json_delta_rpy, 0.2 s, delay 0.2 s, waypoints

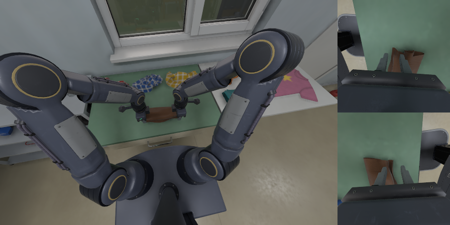R 356 -133 808, -1 0 -100, -100 4 1, 38. L 371 81 809, 0 0 -100, 100 -4 0, 31. Base. Head -10 60. Camera 38 -12 1432, 49 -9 -87, -18 -98 0

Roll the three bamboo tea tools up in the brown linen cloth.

{"right": {"position": {"x": -0.5, "y": 0.7, "z": -21.8}, "rotation": {"roll": 0.1, "pitch": -0.7, "yaw": -2.3}, "grip": 0.28}, "left": {"position": {"x": -3.3, "y": -3.9, "z": -25.0}, "rotation": {"roll": 0.2, "pitch": -0.7, "yaw": -1.9}}, "base": {"forward": 0.4, "left": -0.2, "turn_left": 0.0}}
